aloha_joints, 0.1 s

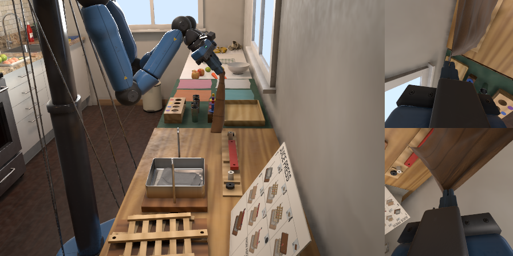R joints -22 7 133 -19 -104 -130, 515 -118 379, 63 -8 -77, 51 79 33, 1. L joints -11 10 124 3 -96 -87, 562 112 352, 59 -17 -79, -78 10 -61, 2. Torso joints 842. Base. Camera 232 -1426 709, 12 91 -40, 99 -14 -3
[-0.187, 0.178, 2.157, 0.057, -1.673, -1.522, 0.02, -0.377, 0.130, 2.317, -0.325, -1.807, -2.267, 0.02, 0.842, 0.000, 0.000, 0.000]

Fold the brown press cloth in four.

[-0.199, 0.168, 2.176, 0.010, -1.679, -1.537, 0.00, -0.376, 0.110, 2.285, -0.332, -1.781, -2.359, 0.00, 0.842, 0.000, 0.000, 0.000]
